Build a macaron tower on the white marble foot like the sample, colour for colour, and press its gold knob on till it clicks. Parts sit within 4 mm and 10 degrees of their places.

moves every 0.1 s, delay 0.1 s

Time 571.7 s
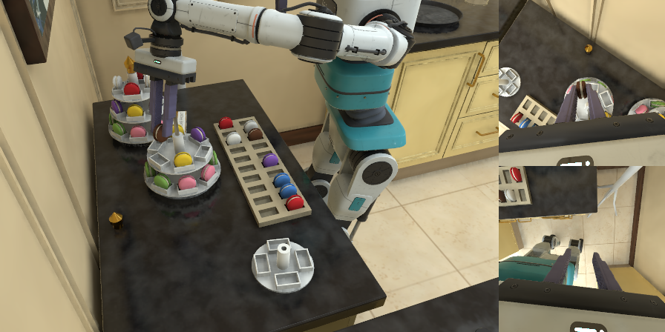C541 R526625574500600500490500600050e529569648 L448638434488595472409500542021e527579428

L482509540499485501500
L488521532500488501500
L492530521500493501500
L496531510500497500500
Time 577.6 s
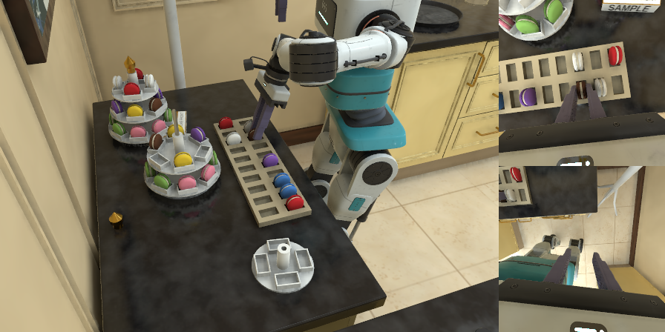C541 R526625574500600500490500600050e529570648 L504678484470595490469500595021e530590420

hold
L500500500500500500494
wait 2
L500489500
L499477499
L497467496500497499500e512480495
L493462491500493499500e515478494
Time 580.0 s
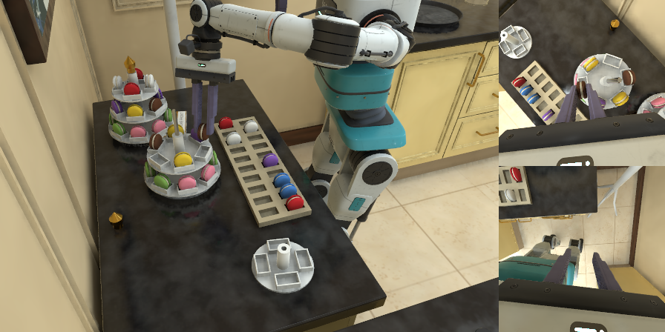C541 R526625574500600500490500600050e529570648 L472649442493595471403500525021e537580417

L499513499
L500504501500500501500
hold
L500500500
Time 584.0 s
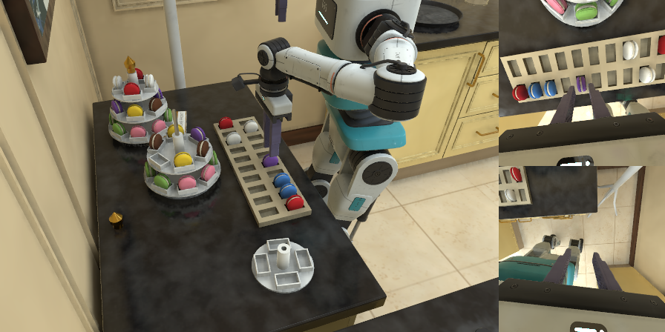C541 R526625574500600500490500600050e529569648 L514670455500600500469500595031e564595399

L500517499501499500500
L499520499
L499519499
L500511500
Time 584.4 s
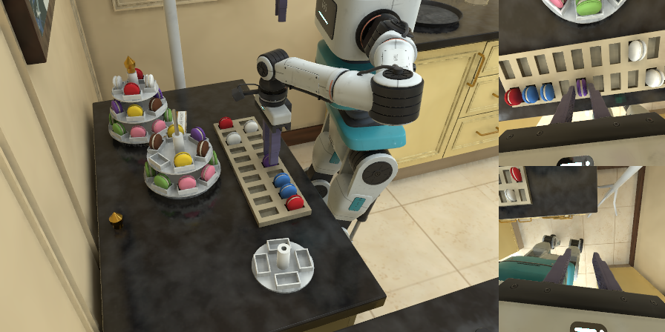C541 R526625574500600500490500600050e529569648 L514678454500600500469500595031e564598399

hold
L500500500
L499500500500500501486
hold
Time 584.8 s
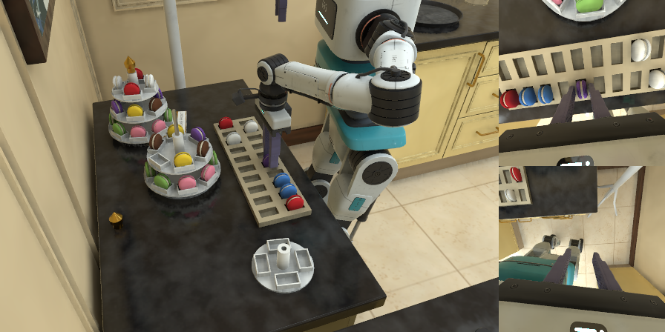C541 R526625574500600500490500600050e529569648 L514679454500600500469499595031e564598399

hold
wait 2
L501500500500500500494
hold
hold
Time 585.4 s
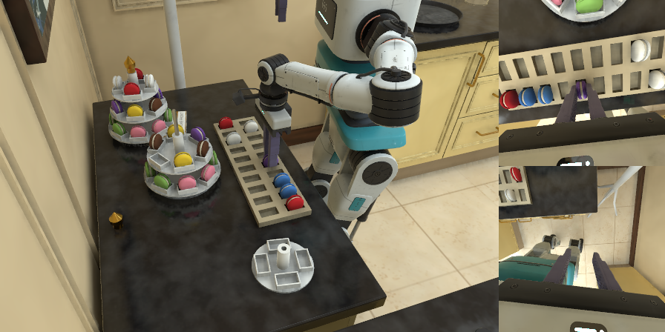C541 R526625574500600500490500600050e529569648 L514679454499600500469499595021e564598399

hold
L500488500
L499475499
L493465497500503500500
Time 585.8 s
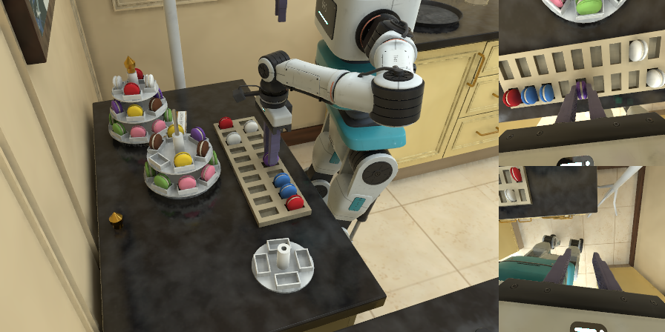C541 R526625574500600500490500600050e529569648 L514673454499600501469499595021e565597399

L486461494499507501500
L475465489499512503500e496486503
L466472484499516504500
L462477482499517505500
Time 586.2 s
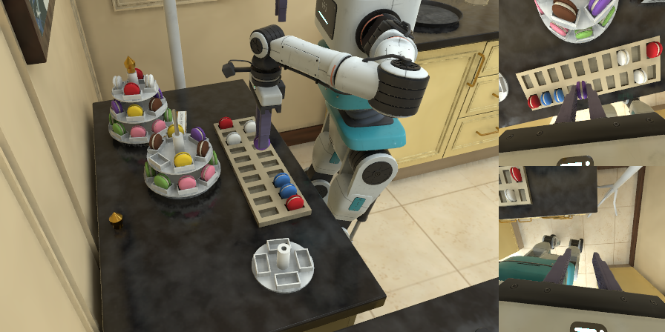C541 R526625574500600500490500600050e529569648 L504658450495600500485499599021e564592400

L462480483499518506500
L461480483499518506500
L461480483500518506500
L462480483500518506500
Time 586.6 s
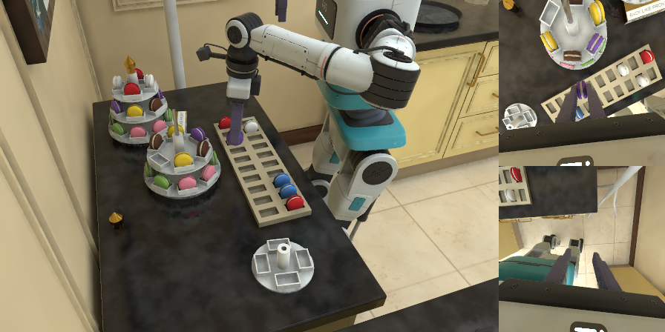C541 R526625574500600500490500600050e529569648 L487649442488599502513499599021e559590402

L462480484500518506500
L461482485501518506500e487492507
L461483487502518506500
L460484490502518506500
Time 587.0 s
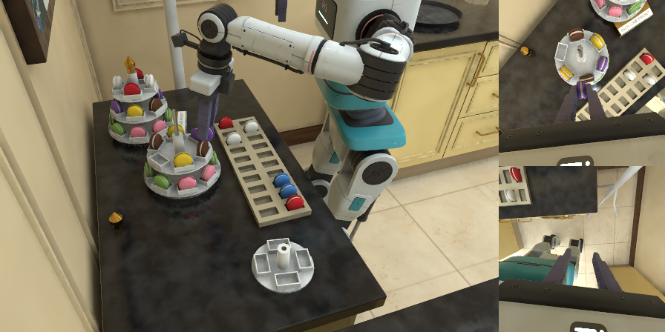C541 R526625574500600500490500600050e529569648 L470641435481598509539499592021e553587405

L459488493502518505500
L457495498502518505500
L458504502502517505500
L467519504501513504500
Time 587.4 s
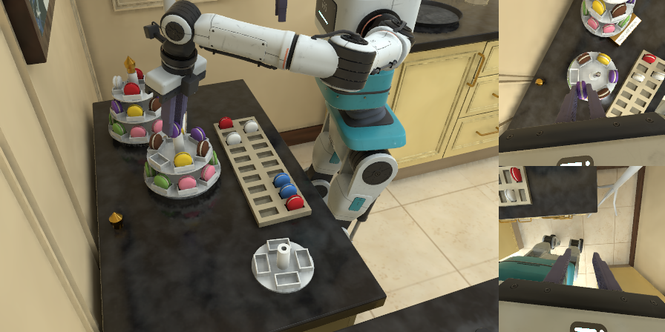C541 R526625574500600500490500600050e529569648 L452639434479596518563499578021e540587412

L477531503501509503500
L488534501501505502500
L496528500
L500515500
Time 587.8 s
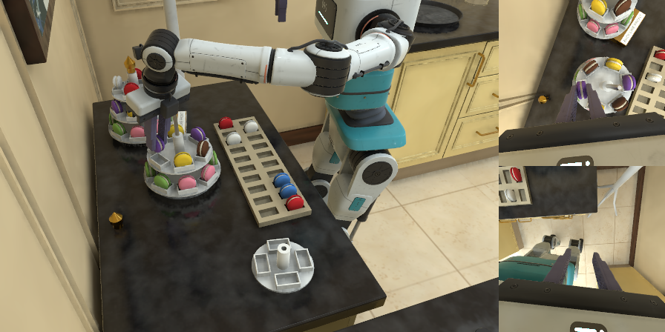C541 R526625574500600500490500600050e529569648 L445652435478595522569500572021e535593414

hold
hold
hold
L500506500
L499511500500501500500
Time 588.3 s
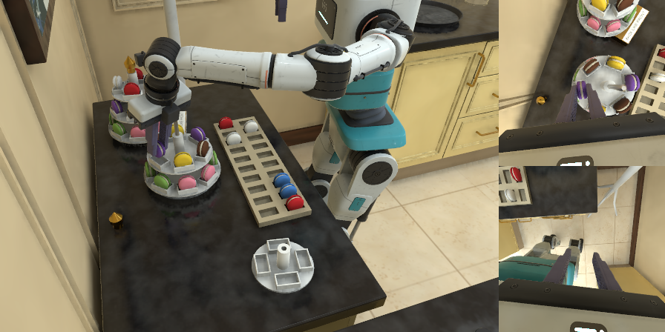C541 R526625574500600500490500600050e529569648 L446653435478595522569500572021e535594414

L499513500
L499511500500500500510
L500507500
hold
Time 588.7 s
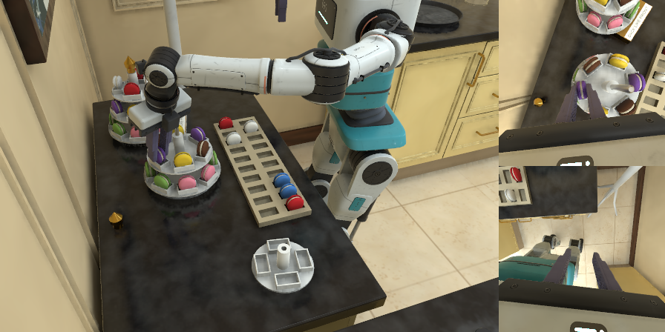C541 R526625574500600500490500600050e529569648 L445658435478595522570500572021e535595414

hold
hold
hold
hold
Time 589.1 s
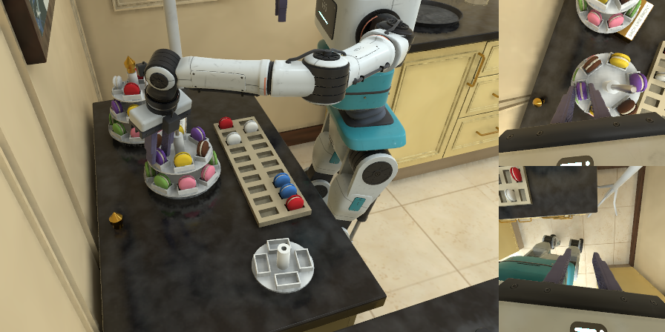C541 R526625574500600500490500600050e529569648 L445658435478595522570500572031e535596414

hold
hold
hold
L501489499
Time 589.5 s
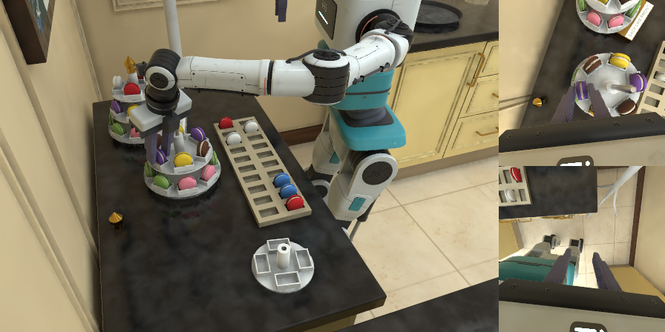C541 R526625574500600500490500600050e529569648 L445658435478595522570500572031e535596414

L504479497500501500500e502487500
L514475489500506500500e511488494
L525479479500510500513
L535490472500514500500
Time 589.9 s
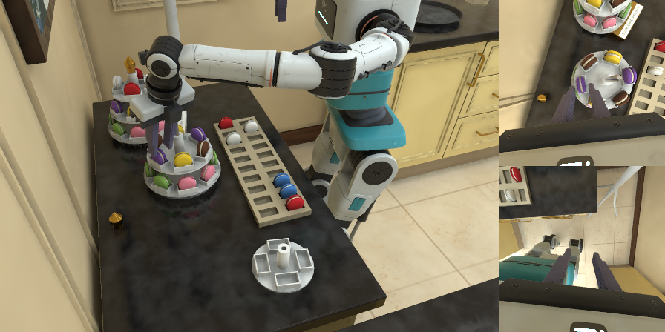C541 R526625574500600500490500600050e529570648 L449650431479595523574500568031e537592413

L539500468501516500500
L541506467501516500500
L541508467500517500500
L541509467500517499500
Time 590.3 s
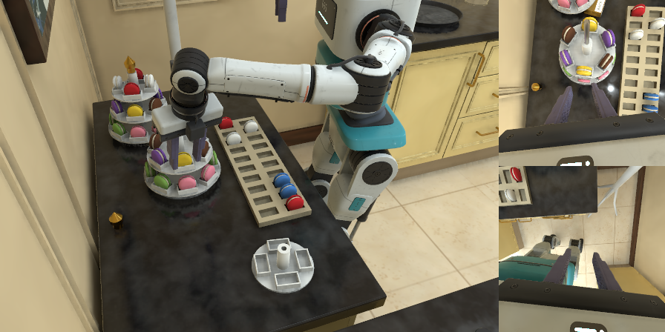C541 R526625574500600500490500600050e529570648 L469650416485595528589501546044e554595403

L541510467501516499500
L540510467501516500500
L540510467500517500500
L541510467500517499500
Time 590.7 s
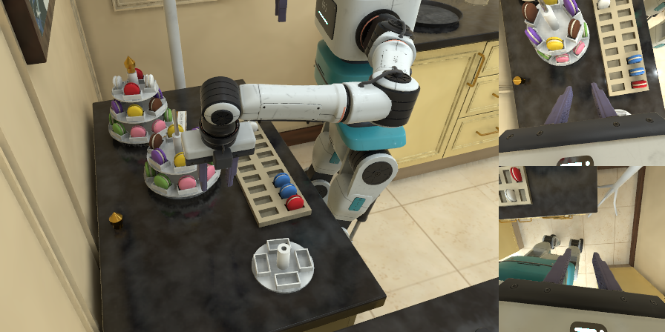C541 R526625574500600500490500600050e529570648 L487654401492594532598501522044e565599399

L541510466500516499500
L540510466501516499500
L540509466501516499500
L541510466500517500500
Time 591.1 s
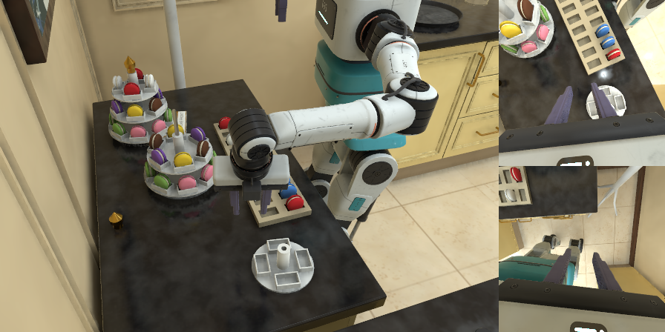C541 R526625574500600500490500600050e529570648 L505659386500594534600500498044e571601397

L539511468500516500500
L528514477500511499500
L515516487499506499500
L506511495499503500500
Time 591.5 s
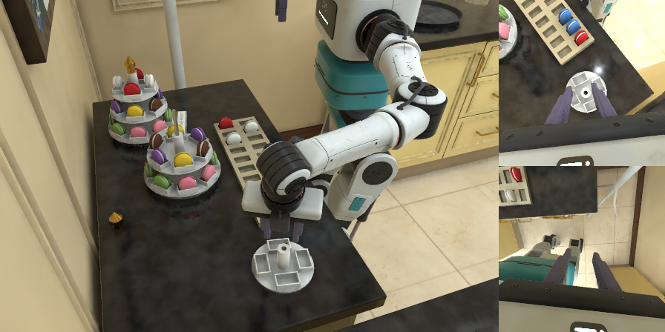C541 R526625574500600500490500600050e529570648 L517665376506594534598500480044e574603397

hold
hold
hold
L499507499500500499500
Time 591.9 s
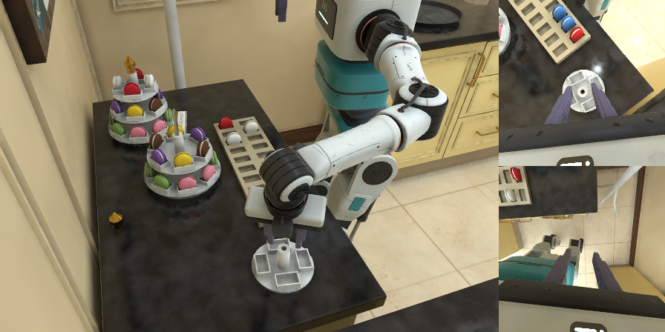C541 R526625574500600500490500600050e529570648 L518666376506594533598501480044e575603397

L499515499
L499521499
L500523499
L500519499
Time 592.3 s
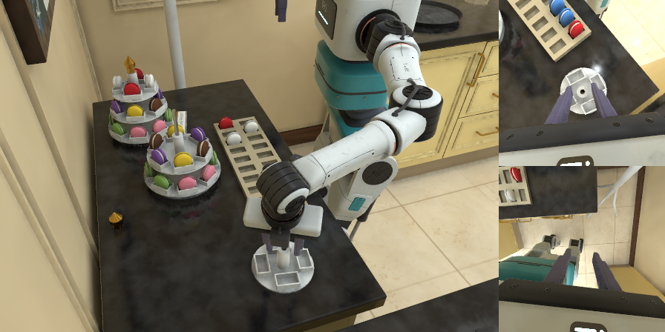C541 R526625574500600500490500600050e529570648 L518674375508594533598499479044e573605397

L500514499
L500508500
hold
hold
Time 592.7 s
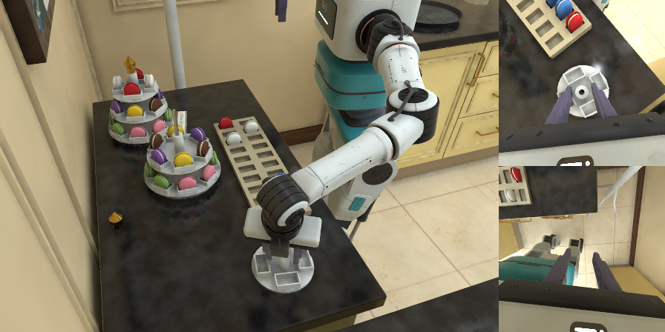C541 R526625574500600500490500600050e529570648 L518678375507594533598500479044e573606397

L500499500500500500460
L500499500500500500460
L500500500500500500460
hold
L500500500500500500471
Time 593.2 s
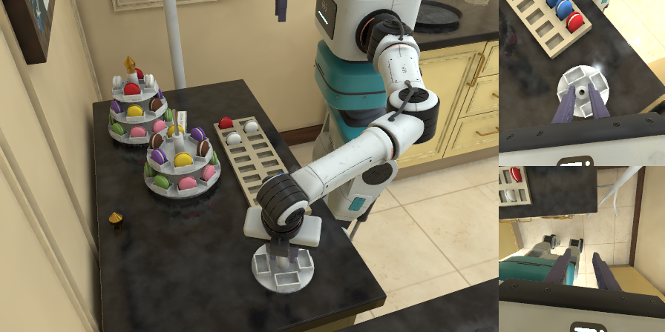C541 R526625574500600500490500600050e529570648 L518678375507594533598500479024e573605397

hold
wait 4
L499489501
L497478504e500493501
L489469512500499500500e499491501
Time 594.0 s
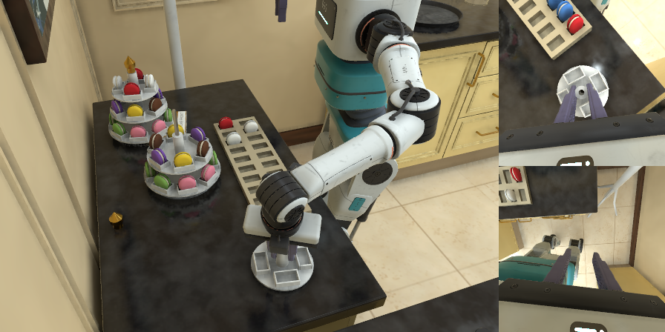C541 R526625574500600500490500600050e529569648 L517673376507594533598500480024e573604397

L482465522e495492501
L476466529500499500500e493491502
L472469533500498500500e487491502
L471472535501498500500
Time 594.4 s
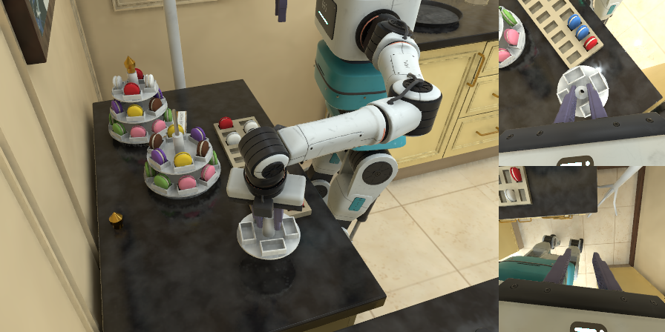C541 R526625574500600500490500600050e529570648 L507659387506594533598500482024e570600398

L471472535501498500500
L471472534500498500500
L471472535500498500500
L471472535501498501500
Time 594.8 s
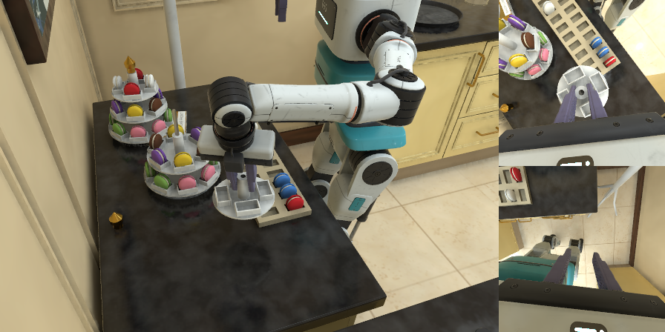C541 R526625574500600500490500600050e529570648 L494646403506594533599499485024e562596400

L472472534501498501500
L472471534500498500500
L471472534500498500500
L471472535500498501500e473482517
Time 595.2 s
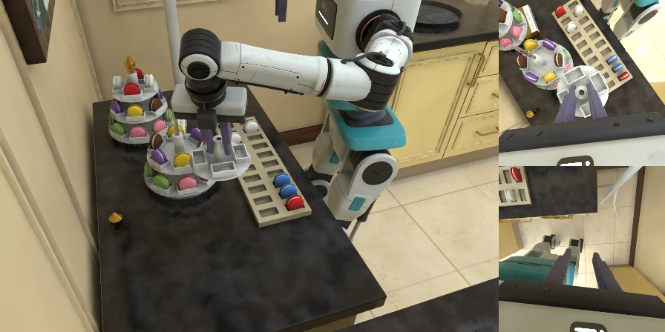C541 R526625574500600500490500600050e529570648 L482634418505594534599499488024e550591405

L471473535500498501500
L470476535500497501500
L468481537
L467486538500498500500
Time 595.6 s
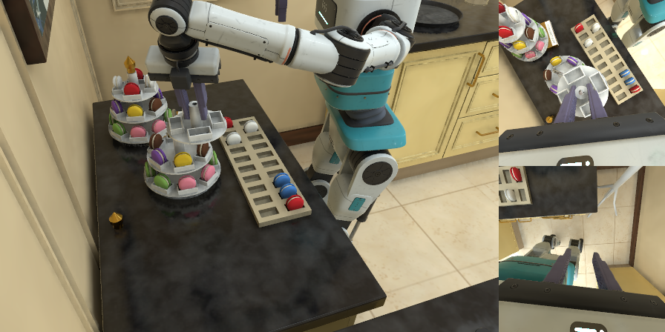C541 R526625574500600500490500600050e529570648 L468624434503594534600500491024e537584416

L468491538500498500500
L475498530500498501500
L484505519
L493505508
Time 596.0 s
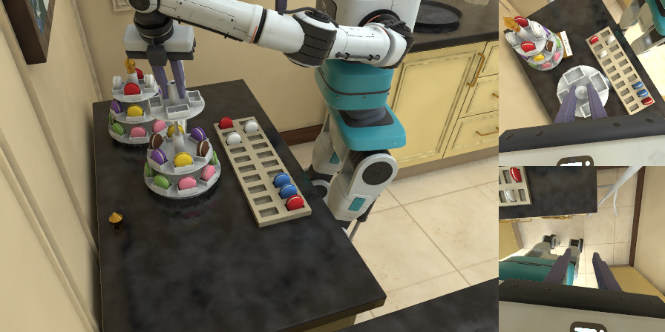C541 R526625574500600500490500600050e529570648 L457623447502594534600500493024e527582426

hold
L500499500
hold
L500500500
L500503499
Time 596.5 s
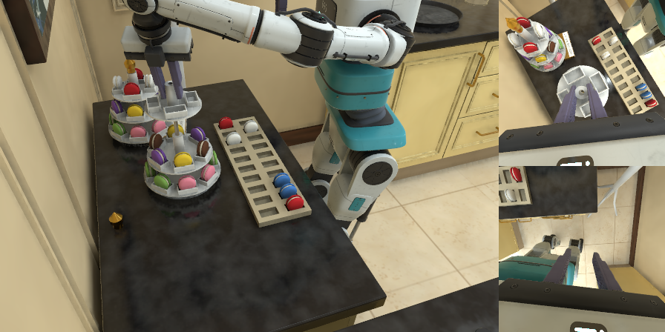C541 R526625574500600500490500600050e529570648 L457623447502594534600500494024e527582426

L500507499500500499500
L500510499
L500512500
L500517500
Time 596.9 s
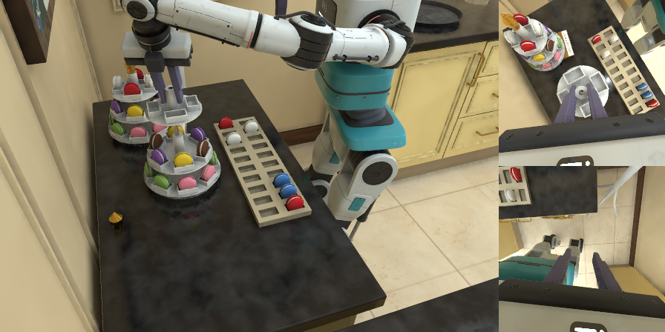C541 R526625574500600500490500600050e529570648 L456627447503594534600499494024e527584425

L500522500
L500528499
L500530499
L500524500
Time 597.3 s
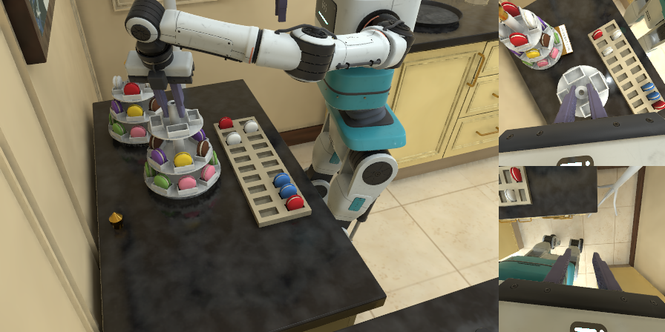C541 R526625574500600500490500600050e529570648 L456639447503594534600499494024e528590422

L500514500e502503497
L500506500
hold
hold
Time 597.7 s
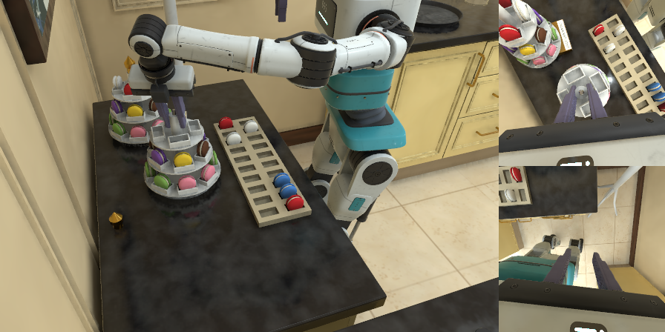C541 R526625574500600500490500600050e529570648 L456643447503594534600500494024e529591421

L500500500500500500516
hold
hold
hold
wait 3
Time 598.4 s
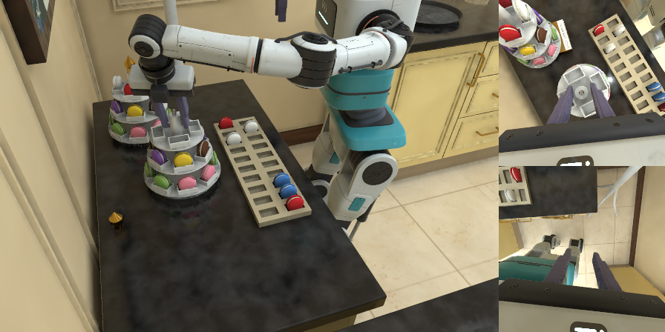C541 R526625574500600500490500600050e529570648 L456643447503594534600500494040e529591421

hold
L500489500
L500477501
L501470504500502500500
L502472508500505500500
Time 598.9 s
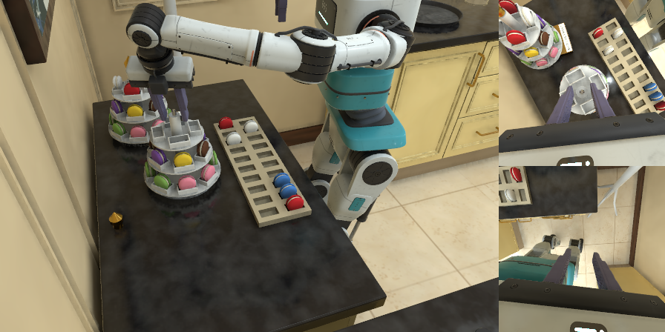C541 R526625574500600500490500600050e529570648 L457635447503594534600500493040e528587423

L505489519500510500500
L509508529499515500491
L514519531499518500500
L518519529500519500500
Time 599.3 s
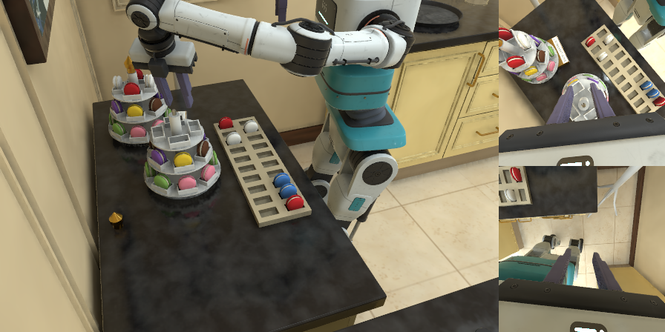C541 R526625574500600500490500600050e529570648 L460635458509594532596500472036e526587425

L522519527500518500500
L525519526500518500500
L527520524500518500500e504504494
L528520523500518500500
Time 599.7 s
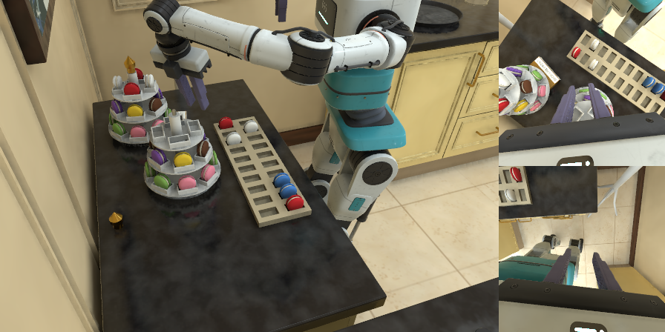C541 R526625574500600500490500600050e529570648 L471644470517595527585500447031e528590422

L529519522500518500500
L528520522500518500500
L528520522500518500500
L528520523500519500500
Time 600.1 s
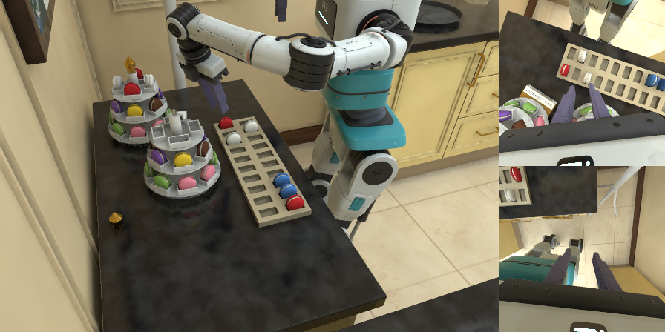C541 R526625574500600500490500600050e529570648 L483653480523595521567500426031e528593421

L528519523500519500500
L528520523500518500500
L528520522500518500500
L527520521500517500500e491505510
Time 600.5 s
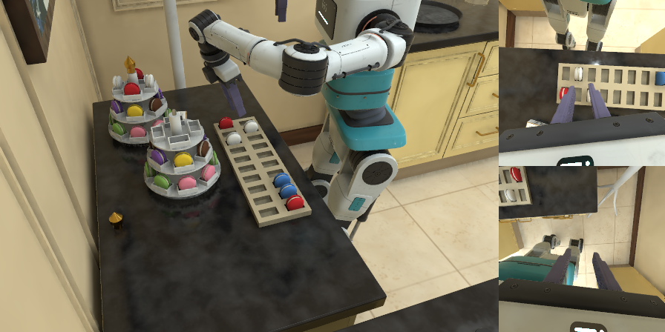C541 R526625574500600500490500600050e529570648 L496662490528595513543500410031e525597423

L519521516500512500500e493504508
L511520509500507500500
L505513503501503499500
hold
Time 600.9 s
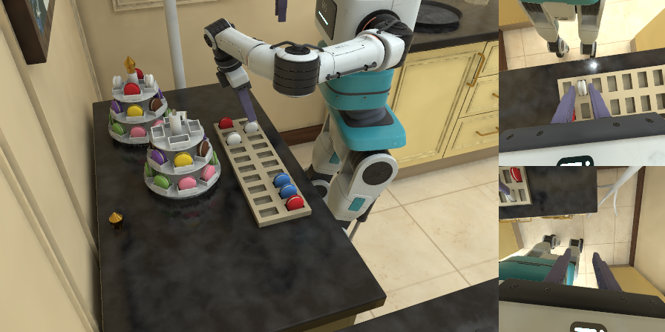C541 R526625574500600500490500600050e529570648 L502669495529595509531500405031e523598426

L500500500500500500500
hold
L500501500
L499509500
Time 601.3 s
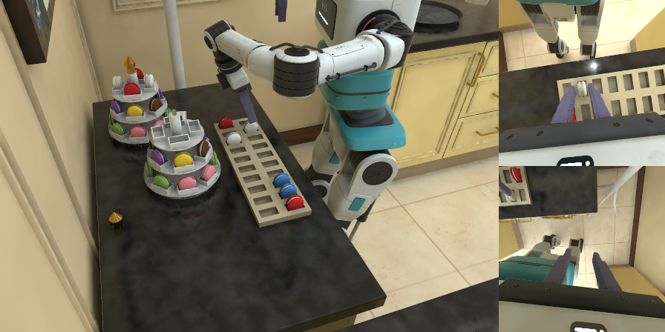C541 R526625574500600500490500600050e529570648 L502670495529595509531500405031e523599426

L499517501
L499520501
L499518500
L500511500
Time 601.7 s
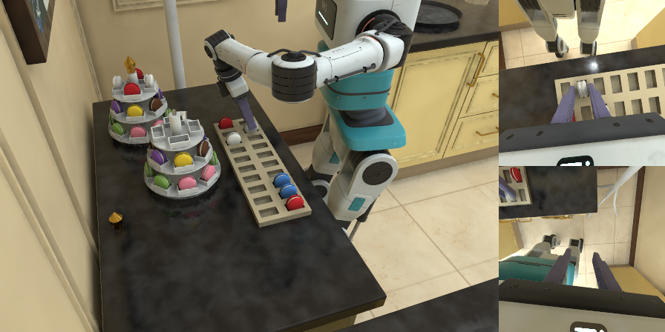C541 R526625574500600500490500600050e529570648 L501677495530595509531500405031e522603426

hold
hold
L500500500500500500486
hold
hold
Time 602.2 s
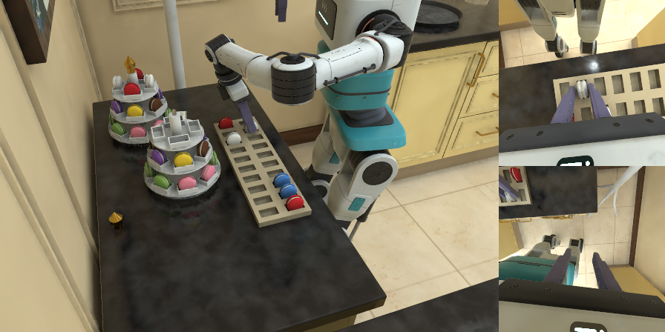C541 R526625574500600500490500600050e529570648 L501678495529595509531500405031e522603426

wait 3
L500500500500500500494
hold
hold
L500488500
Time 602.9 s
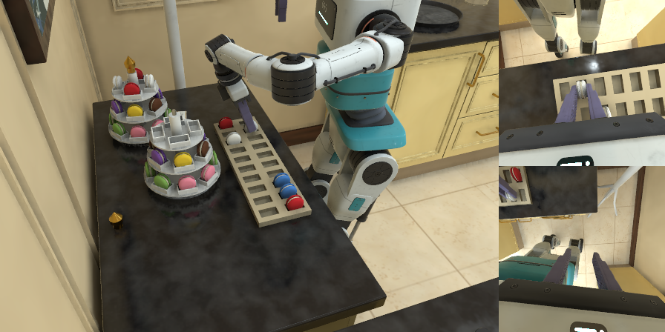C541 R526625574500600500490500600050e529570648 L501678495529595509531500405021e522603426

L499475499500499500500
L494464496500496501500
L487460492500492500500
L479467488500487500500
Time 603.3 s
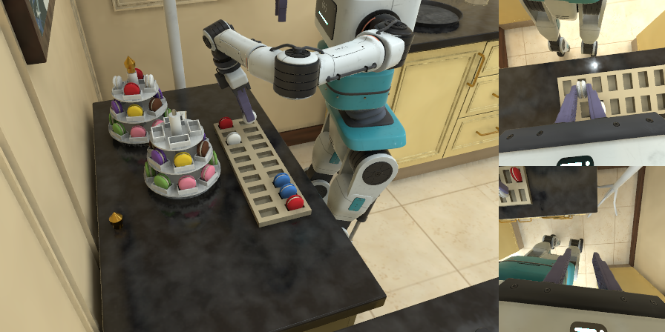C541 R526625574500600500490500600050e529570648 L499664493528595511537500407021e524597425

L473476484500483500500e505488496
L470482482500481500500e505490496
L469484482500481500500e503493498
L469485482500481500500e502495499
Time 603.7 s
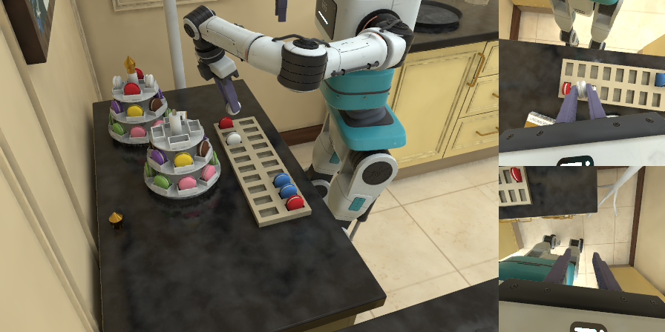C541 R526625574500600500490500600050e529569648 L488656487525595518558500418021e526594424

L469484482500481500500e500495501
L469484482500481501500e499495502
L469484482500481501500e499493503
L469484482499481501500
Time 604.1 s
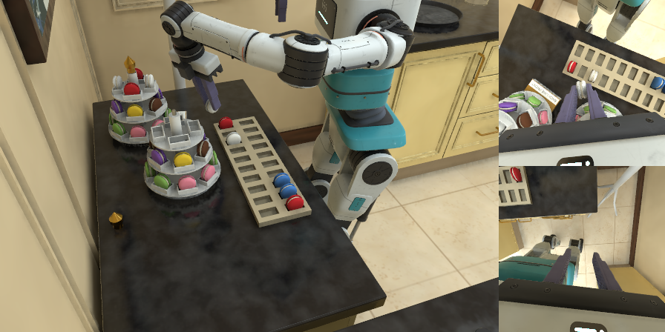C541 R526625574500600500490500600050e529570648 L472648477518595526581500442021e526591424

L469485482499481500500
L469485482500481500500
L469484482500481501500
L470484480499481501500
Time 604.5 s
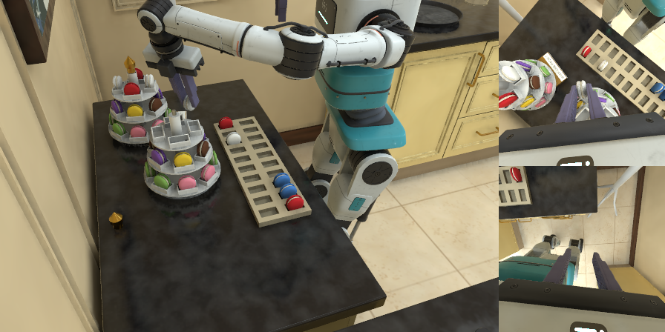C541 R526625574500600500490500600050e529569648 L460642470512595529593500464021e524589427

L472485479499481501500
L476486477500481501500
L480486475500481501500
L485486472500481500500
